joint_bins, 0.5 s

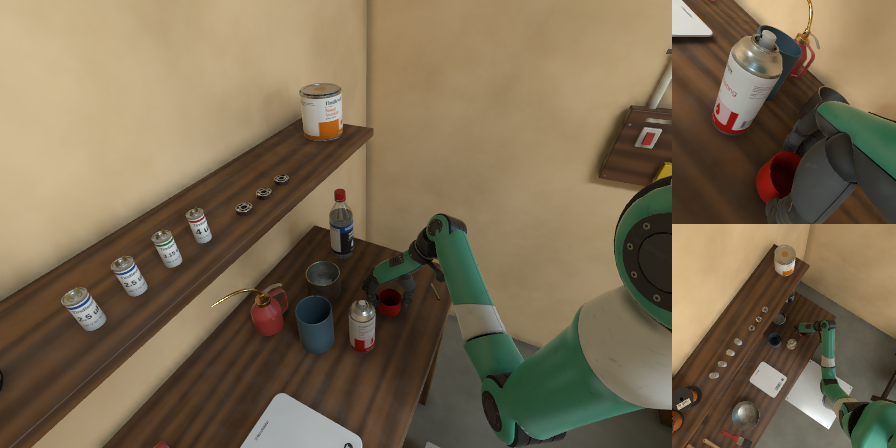R joints 55 6 103 34 -97 -67, 438 -299 45, -3 -1 -100, 94 34 -3, 56, tips 21 20 153, 29 97 154, 6 97 155. Camera 241 287 786, 41 -68 -61, -87 -48 -5

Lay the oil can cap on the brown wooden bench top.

128 127 124 128 132 124 133 127 118 129 128 137 128 128 133 128
